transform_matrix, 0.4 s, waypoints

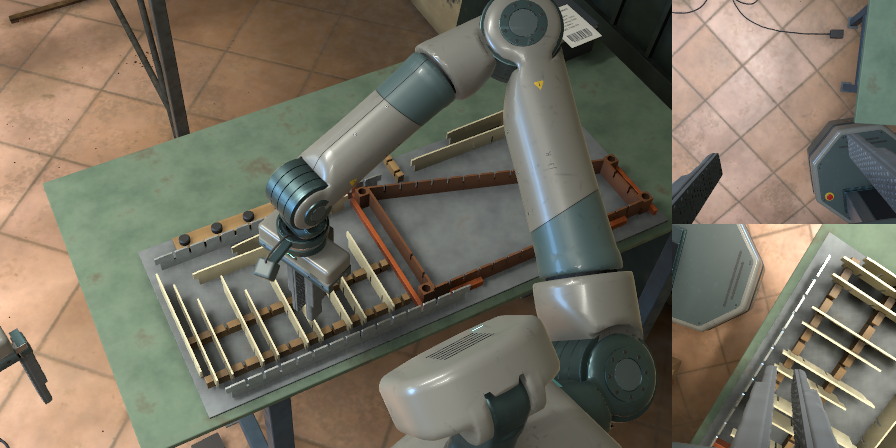R 453 -82 143, 0 0 -100, 98 20 0, 16. L 505 365 238, 0 0 -100, 0 -100 0, 128. Base. Camera -139 324 1257, 49 -38 -79, -61 -79 0
right matrix: -0.198 0.980 -0.001 0.453 0.980 0.198 -0.004 -0.082 -0.004 -0.001 -1.000 0.143; gripper: 0.016
left matrix: 1.000 0.001 -0.002 0.505 0.001 -1.000 -0.001 0.365 -0.002 0.001 -1.000 0.238; gripper: 0.128
base: 0.000 0.000 0.000

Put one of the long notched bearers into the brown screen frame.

right matrix: 0.207 0.978 -0.004 0.437 0.978 -0.207 0.005 -0.057 0.004 -0.005 -1.000 0.058
left matrix: 1.000 0.001 -0.003 0.505 0.001 -1.000 -0.001 0.365 -0.003 0.001 -1.000 0.238
